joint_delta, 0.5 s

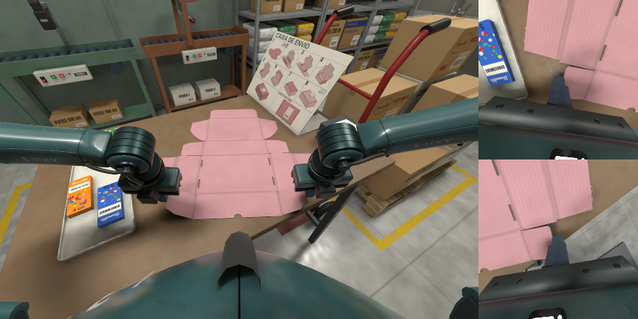R joints 112 43 -125 129 -104 70 -97, 382 -186 47, 22 -10 -97, 4 -99 11, 0. L joints 98 51 -109 133 -108 83 -94, 366 196 50, 21 12 -97, 4 -99 -12, 0. Torso joints 321. Base. Head 0 46. Camera 110 0 451, 70 0 -72, 0 -100 0

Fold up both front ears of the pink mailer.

R503526497549482517534500 L496491503528500504524501 B500500500
